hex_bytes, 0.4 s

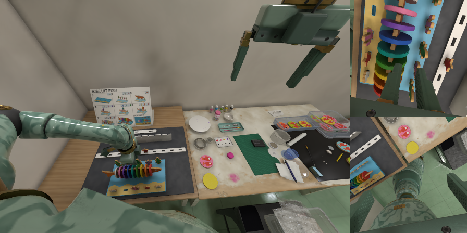R 200 128 249, 0 100 0, 96 0 -26, 110. L -196 557 248, 0 100 2, -8 -2 100, 21. Base. Camera 722, 0 71 70, 100 0 0

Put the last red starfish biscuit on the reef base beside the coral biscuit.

800800800800800800000782B98A6182F809800CE9800800800
